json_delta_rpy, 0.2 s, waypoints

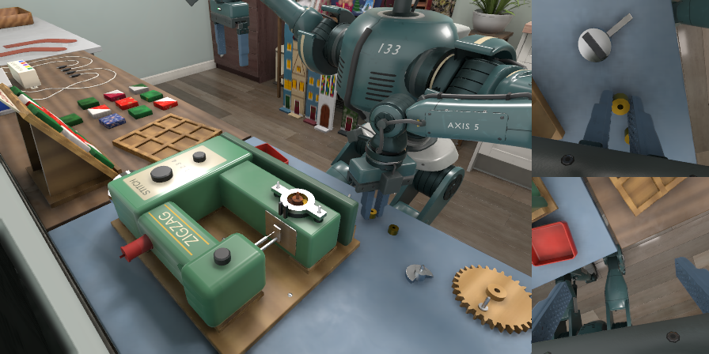R 347 -230 236, 0 0 -100, 0 -100 0, 110. L 281 224 23, 0 0 -100, -95 32 0, 18. Base. Camera 723 543 471, -42 -69 -58, -85 53 -1

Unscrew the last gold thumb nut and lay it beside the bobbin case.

{"right": {"position": {"x": -0.1, "y": 0.0, "z": 0.1}}, "left": {"position": {"x": 0.0, "y": 0.0, "z": -10.0}, "rotation": {"roll": 0.0, "pitch": 0.0, "yaw": -0.5}, "grip": 0.00}, "base": {"forward": -0.1, "left": 0.0, "turn_left": 0.0}}
